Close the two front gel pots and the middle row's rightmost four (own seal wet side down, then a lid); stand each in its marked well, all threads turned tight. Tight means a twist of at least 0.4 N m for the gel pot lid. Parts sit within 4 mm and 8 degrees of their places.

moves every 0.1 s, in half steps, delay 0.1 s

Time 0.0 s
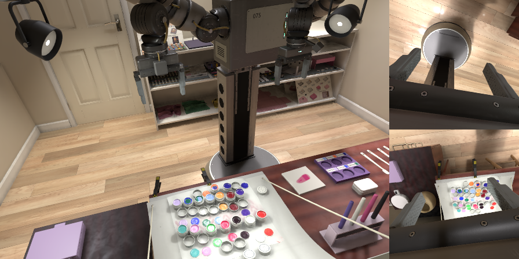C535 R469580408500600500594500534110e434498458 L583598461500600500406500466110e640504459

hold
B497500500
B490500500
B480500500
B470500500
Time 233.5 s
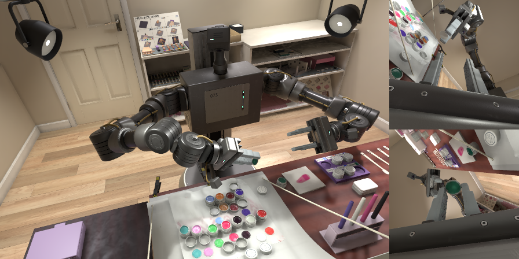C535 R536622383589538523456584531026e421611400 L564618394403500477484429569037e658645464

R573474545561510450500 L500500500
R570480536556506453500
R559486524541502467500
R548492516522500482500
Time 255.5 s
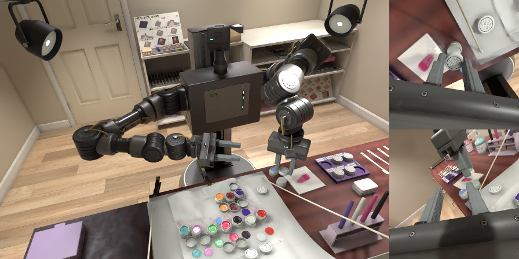C535 R526631400598504483482523404041e395622416 L559642386500600500415500552030e588567443

R493504510466504499500
R499500501
hold
hold
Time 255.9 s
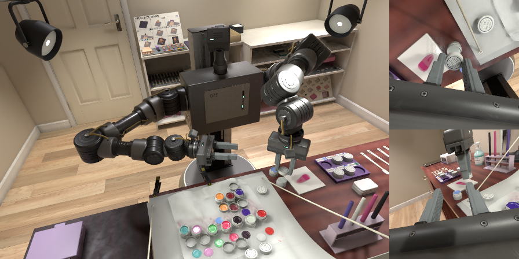C535 R524632402598500480480502402041e393627418 L559642386500600500415500553030e588567444

L501510499505500513500
L503520500508500526500
L506526500510500533500
L506526500511500532500
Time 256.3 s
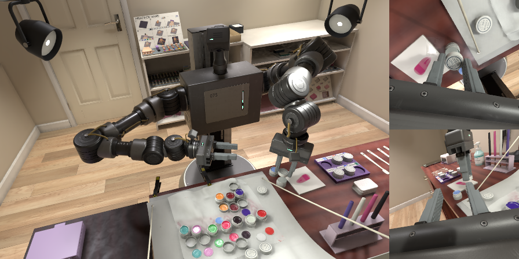C535 R524632402598500480480502402041e393627418 L559645386489599504416489552030e593569442

L503524500508500521500
L501524499
L501518499
R501500501 L500512500
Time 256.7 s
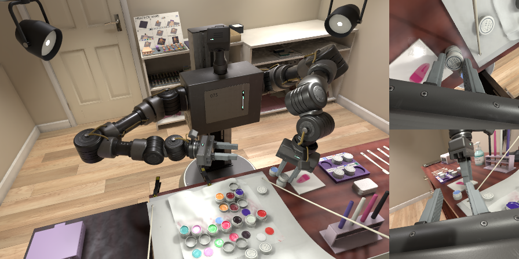C535 R524632402598500480480502402041e393627418 L560650385477597508418476551030e602576440

hold
L499502501
L496500502
hold
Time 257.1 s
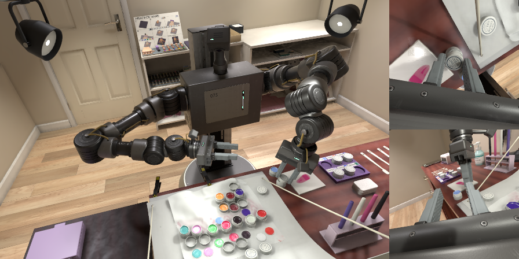C535 R524632402598500480480502402041e393627417 L560651385477597508418476552030e603577439

L496500502
L496500502499500499500
L496502502497500492500
L499502501495500485500
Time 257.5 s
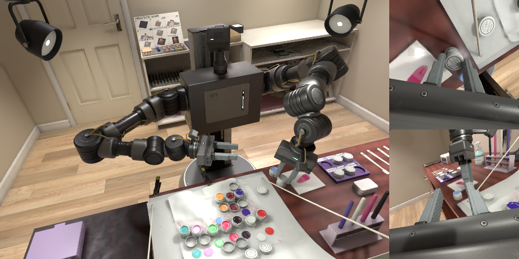C535 R524632402598500480480502402041e393627417 L559651386478597507417477552030e602577439

L499500501496500486500
hold
L499502501499500499500
hold
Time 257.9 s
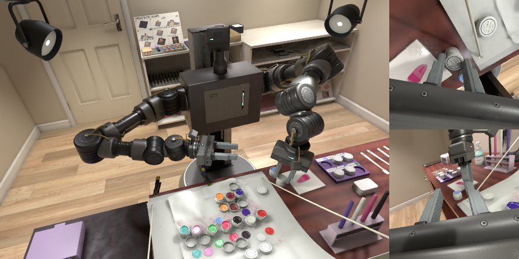C535 R524632402598500480480502402041e393627417 L559651386485599506416484552030e598575439

L499504501499500499500
L497502500498500496500
L497504500497500489500
L500504500495500485500
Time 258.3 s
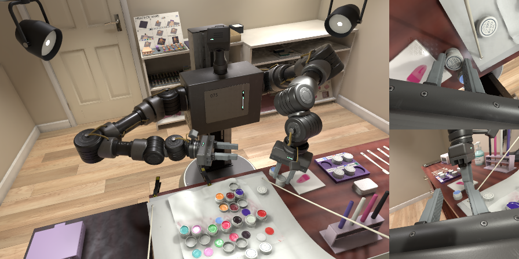C535 R525632402598500480480502402041e393627417 L558652386488599504416488552030e597575439

L500504500495500482500e462484506
L500504500495500482500
L500504500
L500502500498500496500
